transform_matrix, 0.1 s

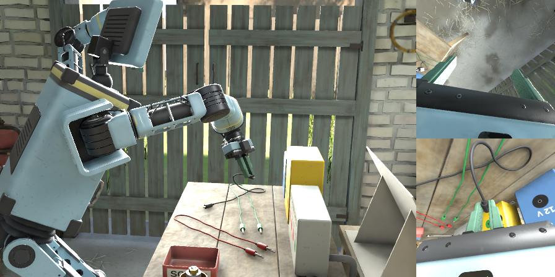R 601 -146 89, 17 -51 -85, 94 34 -1, 13. L 328 322 432, 0 0 -100, 0 100 0, 110. Base. Camera -170 -1540 588, 39 89 -23, 92 -40 1
right matrix: -0.296 0.939 0.174 0.601 0.792 0.343 -0.506 -0.146 -0.535 -0.012 -0.845 0.089; gripper: 0.013
left matrix: -1.000 0.000 0.000 0.328 0.000 1.000 0.000 0.322 0.000 0.000 -1.000 0.432; gripper: 0.110
base: 0.000 0.000 0.000

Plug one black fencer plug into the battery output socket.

right matrix: -0.489 0.818 0.302 0.626 0.693 0.575 -0.436 -0.134 -0.530 -0.004 -0.848 0.086; gripper: 0.000
